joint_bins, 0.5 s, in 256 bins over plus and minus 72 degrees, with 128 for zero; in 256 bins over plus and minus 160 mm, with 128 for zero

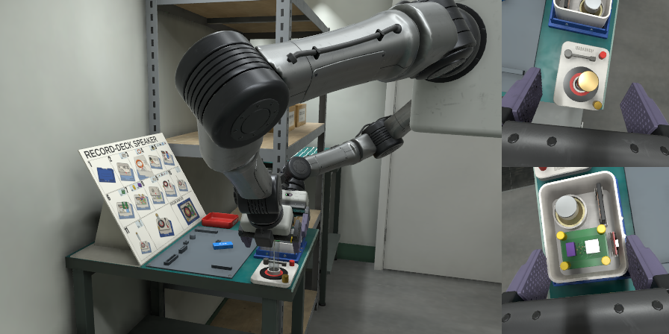R joints 49 23 -84 89 88 -51 -59, 416 37 43, -23 63 -74, 94 34 0, 87. L joints 60 72 -110 126 54 -17 -6, 325 235 90, 24 -63 -74, -94 -35 0, 94. Torso joints 432. Base. Camera -149 964 410, 58 -79 -18, -81 -59 1

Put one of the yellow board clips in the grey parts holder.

128 128 128 128 128 128 128 220 106 102 165 143 78 69 212 146 128 128 128 128
